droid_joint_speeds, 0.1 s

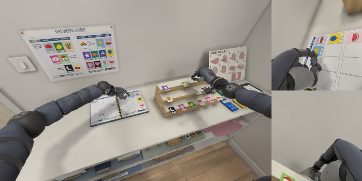R joints 41 82 -55 96 -51 -7 135, 629 -460 216, 71 10 -70, 70 8 71, 0, tips 15 39 124, 17 49 125, 6 45 63, -10 43 56, -22 42 50. L joints 70 19 -84 70 65 -45 12, 654 4 49, 3 -2 -100, -75 67 -3, 0, tips 33 -78 94, 29 -110 122, 6 -41 64, -10 -37 59, -22 -38 54. Torso joints 667. Base. Head -9 42. Camera 133 -13 605, 73 -11 -67, -15 -99 0

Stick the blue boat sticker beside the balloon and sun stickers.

[0.49, -0.02, -0.49, 0.12, 0.74, -0.13, -0.70, 1.00, 0.000, 0.000, 0.000, 0.000, 0.000, 0.000, 0.000, 0.000, 0.000, 0.000, 0.000, 0.000, 0.000, 0.000, 0.000, 0.00, 0.00, 0.00, 0.00, 0.00, 0.00, 0.00, 1.00, 0.000, 0.000, 0.000, 0.000, 0.000, 0.000, 0.000, 0.000, 0.000, 0.000, 0.000, 0.000, 0.000, 0.000, 0.000, 0.000, 0.000, 0.000, 0.00, 0.00, 0.00]
